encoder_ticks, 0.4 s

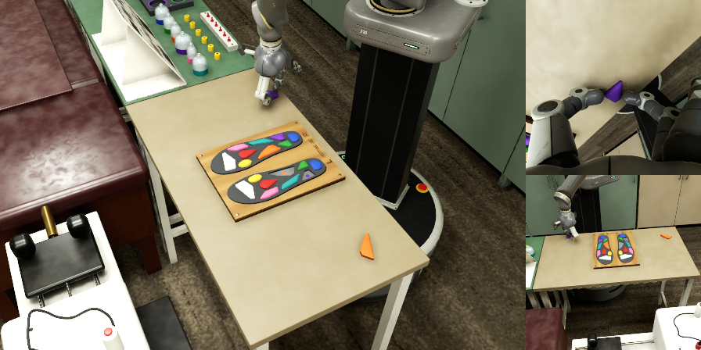R joints 12 60 -46 139 88 43 21, 200 -279 9, -6 -1 -100, -99 -9 6, 29, tips 0 -27 158, 30 124 157, 0 25 160, -30 124 157. Torso joints 818. Base. Camera 1303 375 986, -59 -37 -72, -52 85 -1
2188,2735,1520,3630,3045,2538,2288,29,0,-27,158,30,124,157,0,25,160,-30,124,157,818,0,0,2048

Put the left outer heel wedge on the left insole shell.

2189,2737,1521,3629,3048,2538,2287,16,0,-23,158,30,124,157,0,17,160,-30,124,157,818,0,0,2048
